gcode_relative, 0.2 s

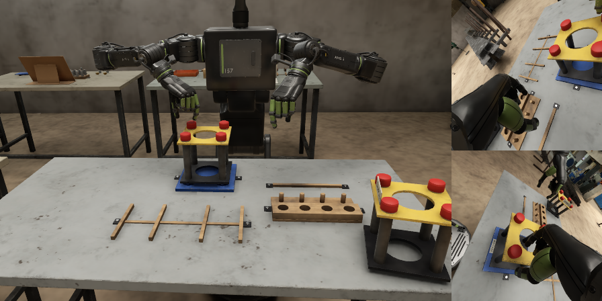R 391 -174 1012, 0 0 -100, 31 95 0, 32, tips 15 13 125, 16 78 126, 7 43 73, -10 40 64, -22 40 56. L 473 138 1019, 0 0 -100, -79 62 0, 36, tips 15 -12 124, 15 -82 125, 7 -44 74, -10 -40 66, -21 -39 59. Base. Camera 1503 51 1359, -92 -8 -39, -7 100 -3

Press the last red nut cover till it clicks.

T1 G91 G1 X17.4 Y-38.1 Z4.3 A0.0 B0.0 C0.0 S40.1
T1 M100 (middle) 0.0 0.9 1.2
T1 M100 (ring) 0.1 -0.3 1.0
T1 M100 (little) 0.0 -0.1 1.4
T2 G91 G1 X-1.5 Y-0.4 Z0.7 A0.0 B0.0 C0.0 S35.9
